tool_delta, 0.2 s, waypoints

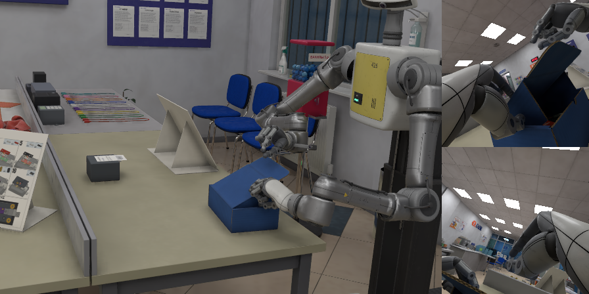R 164 439 1692, -48 43 -76, -42 -88 -23, 0, tips 16 37 134, 18 60 136, 7 47 80, -11 44 71. L 146 566 1589, -49 58 65, 59 77 -25, 15, tips 16 -34 131, 16 -84 136, 7 -47 79, -11 -44 70. Base. Camera 667, 1 25 97, 100 -5 0

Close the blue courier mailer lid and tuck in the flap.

R523504514500500500500t500503499i500496498m500500500r500500499 L498502505500500500511t497513502i500502500m500500499r500500499 B500500500
